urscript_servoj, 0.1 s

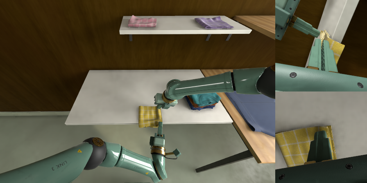R joints 95 27 -124 89 91 -45 -99, 532 -128 790, 20 20 -96, 0 -98 -20, 0. L joints 47 -12 -122 61 -9 -109 -106, 423 -125 777, 98 -21 0, -2 -11 -99, 3. Torso joints 312. Base. Head 0 48. Camera 155 0 1346, 67 0 -74, 0 -100 0
servoj([1.6612, 0.4780, -2.1720, 1.5471, 1.5940, -0.7850, -1.7246]) # right
rq_move(255) # right
servoj([0.8146, -0.2158, -2.1302, 1.0689, -0.1487, -1.9060, -1.8552]) # left
rq_move(249) # left
set_torso([0.312])
set_base([0.000, 0.000, 0.0000])
set_head([0.0016, 0.8363])

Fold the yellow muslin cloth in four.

servoj([1.6502, 0.4741, -2.1721, 1.5372, 1.5861, -0.7782, -1.7268]) # right
rq_move(255) # left
set_base([0.000, 0.000, 0.0001])
